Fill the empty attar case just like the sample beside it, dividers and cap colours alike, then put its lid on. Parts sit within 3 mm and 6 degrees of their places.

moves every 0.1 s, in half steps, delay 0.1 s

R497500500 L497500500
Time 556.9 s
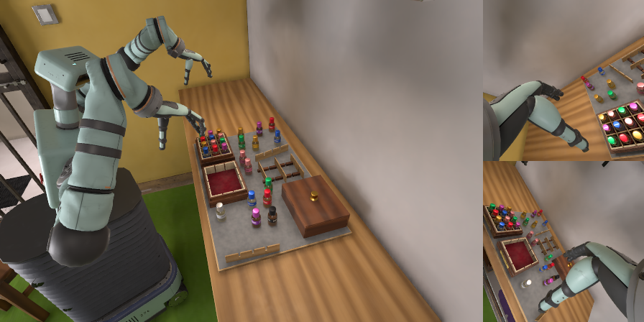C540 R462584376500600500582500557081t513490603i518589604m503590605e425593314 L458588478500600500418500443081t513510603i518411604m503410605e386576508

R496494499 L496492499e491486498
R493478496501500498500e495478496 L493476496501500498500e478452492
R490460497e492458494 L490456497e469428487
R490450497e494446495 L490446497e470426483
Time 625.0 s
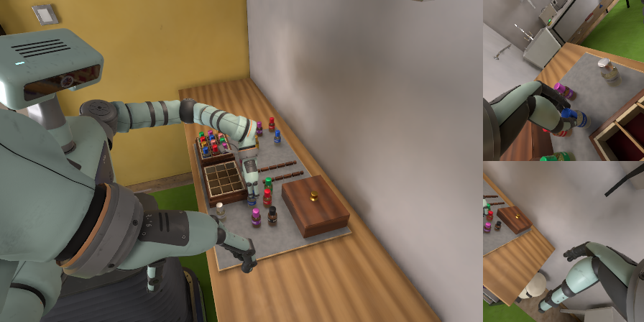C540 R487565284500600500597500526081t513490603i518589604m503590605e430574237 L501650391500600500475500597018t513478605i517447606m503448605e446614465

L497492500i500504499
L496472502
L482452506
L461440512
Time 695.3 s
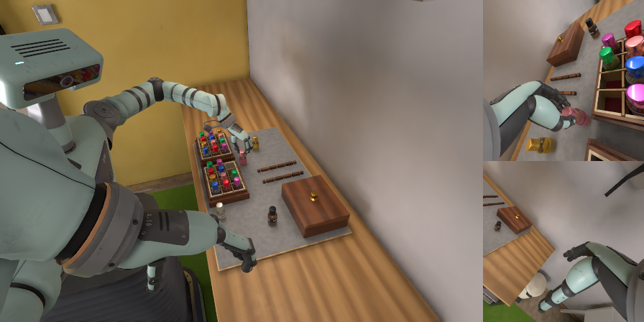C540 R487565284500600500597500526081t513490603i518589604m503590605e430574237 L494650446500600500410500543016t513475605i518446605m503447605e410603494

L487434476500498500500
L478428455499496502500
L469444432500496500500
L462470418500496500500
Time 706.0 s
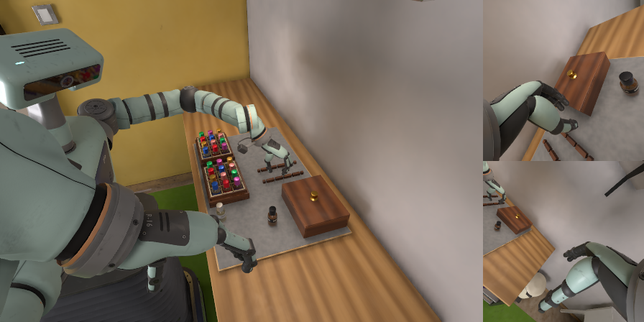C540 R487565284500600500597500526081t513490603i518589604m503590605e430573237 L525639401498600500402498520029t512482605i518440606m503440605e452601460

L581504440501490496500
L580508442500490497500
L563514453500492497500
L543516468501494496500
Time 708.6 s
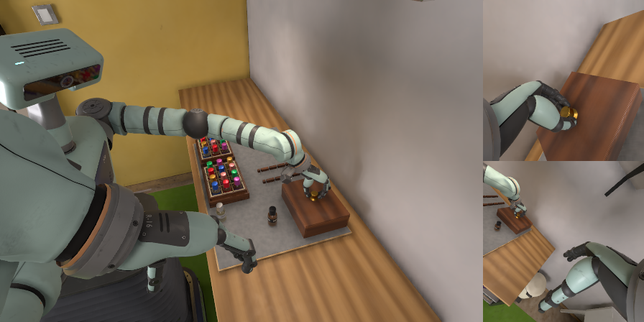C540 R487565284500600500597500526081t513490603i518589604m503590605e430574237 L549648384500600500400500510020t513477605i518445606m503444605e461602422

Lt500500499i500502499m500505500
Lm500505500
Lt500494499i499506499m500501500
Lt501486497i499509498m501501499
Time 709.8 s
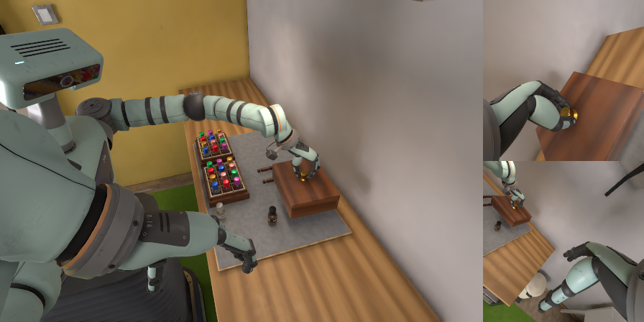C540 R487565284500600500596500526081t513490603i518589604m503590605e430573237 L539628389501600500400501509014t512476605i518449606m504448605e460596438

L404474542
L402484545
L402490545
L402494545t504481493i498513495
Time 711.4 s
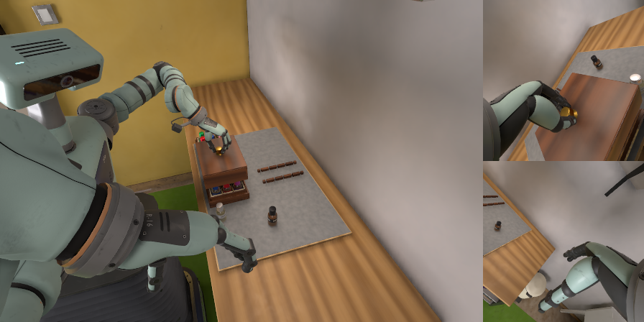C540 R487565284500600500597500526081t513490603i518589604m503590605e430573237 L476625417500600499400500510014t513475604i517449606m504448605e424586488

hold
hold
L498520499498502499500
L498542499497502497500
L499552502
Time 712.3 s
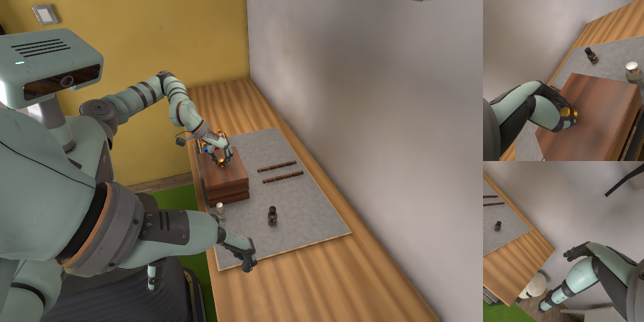C540 R487565284500600500597500526081t513490603i518589604m503590605e430573237 L477638417501600498401501510014t514475604i517449606m504448605e423595489

hold
hold
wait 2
L497506500
L497510500499498502500
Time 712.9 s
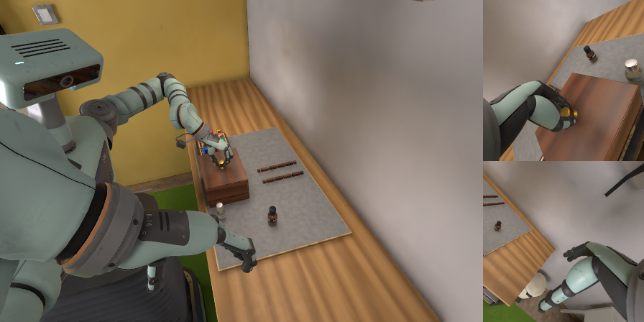C540 R487565284500600500597500526081t513490603i518589604m503590605e430573237 L477639417501600498401501510014t513476605i517449606m504448605e423597489

L498510499
L498510499
hold
hold
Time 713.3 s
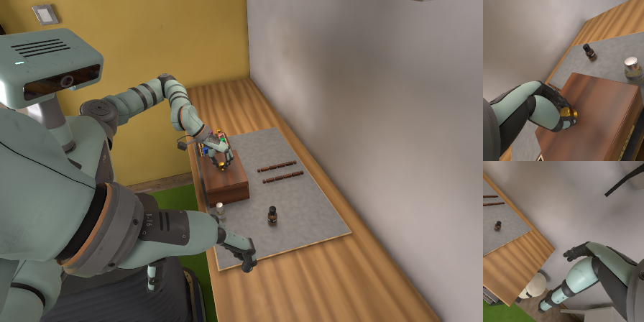C540 R487565284500600500597500526081t513490603i518589604m503590605e430573237 L477641416500600498400500509014t513476605i517449606m504448605e423598489

hold
L497502500t501490497i500507498m500503499
L497500500t500499500i500500501m500501500
Lt500501500i500499500m500499500
Lt500502500i500499500m500498500
Lt500502500i500498499m500498500
L497498500t500502500i500498500m500497500
L495476503t500507500i499490499m500492500
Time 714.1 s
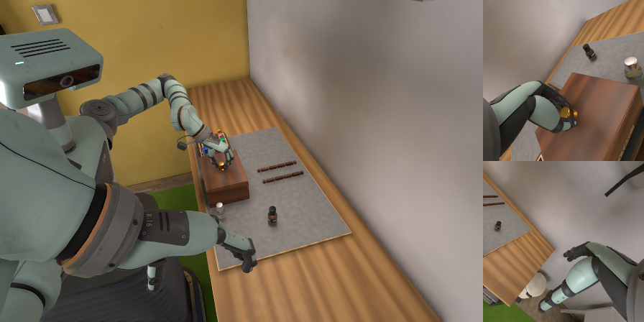C540 R487565284500600500597500526081t513490603i518589604m503590605e430573237 L477641416500600498400500510020t513478605i518446606m504446605e423598489

L490452512t500512500i500486499m500487500
L473438532t500510500
L456432552
R496500502 L446434564t500502500i500498500
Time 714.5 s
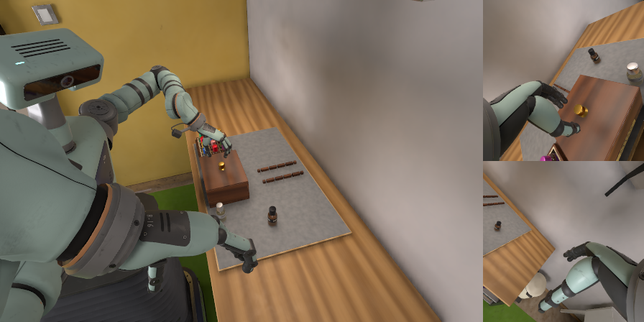C540 R487566284500600500596500526081t513490603i518589604m503590605e430573237 L473630421500600498400501510043t513489605i518433605m504433605e419591491

L446440567e389458527
Re502498501 L456460555e415512520
L468482541e449548514
L482496524e475538508
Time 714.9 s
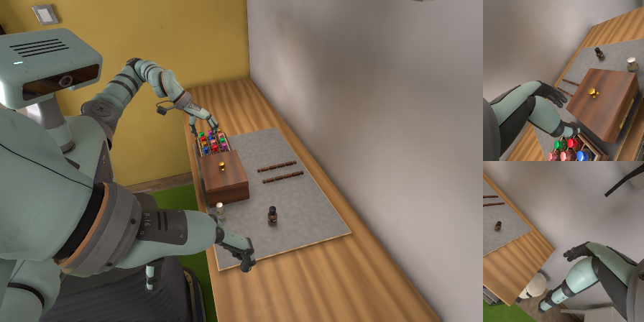C540 R487565284500600500597500526081t513490603i518589604m503590605e430573237 L463619434501600497400501510045t512490605i517432605m504432605e397584497

Le495518503
L497502500
hold
hold
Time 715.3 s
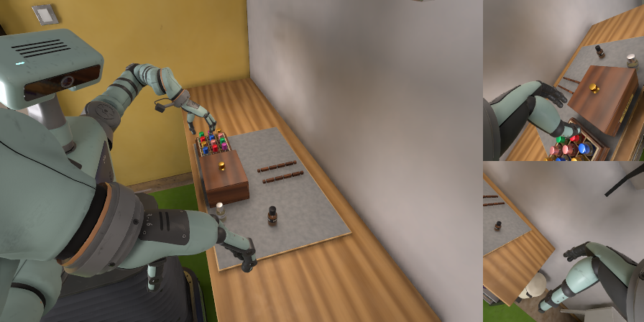C540 R487565284500600500597500526081t513490603i518589604m503590605e431574238 L461618436500600498400500510045t512490605i517432605m504432605e394589498

hold
hold
hold
hold
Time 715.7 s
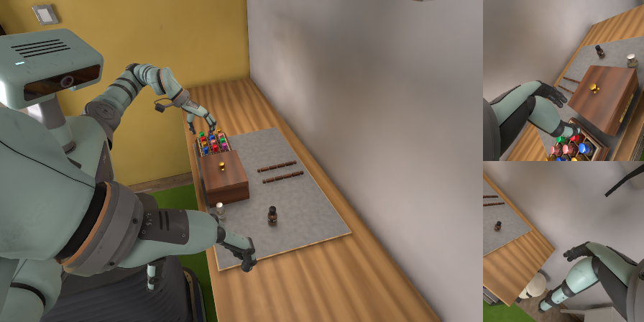C540 R487565284500600500597500526081t513490603i518589604m503590605e431574238 L461618436500600498400500510045t512490605i517432605m504432605e394589498

hold
hold
hold
hold
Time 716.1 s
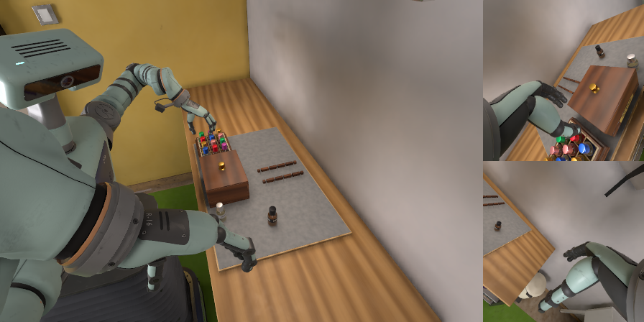C540 R487565284500600500597500526081t513490603i518589604m503590605e431574238 L461618436500600498400500510045t512490605i517432605m504432605e394589498

done
